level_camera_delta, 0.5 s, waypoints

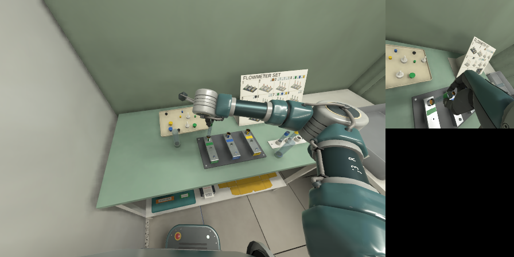R 84 448 407, 1 100 0, 56 -1 83, 4, tips 15 34 124, 16 61 125, 7 45 63, -10 43 55, -22 42 51. Base. Camera 1477, 0 77 64, 100 0 0

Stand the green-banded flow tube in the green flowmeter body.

R499506501500499500496t502513496i502488496m500499501r500499500l500500501 B500500500
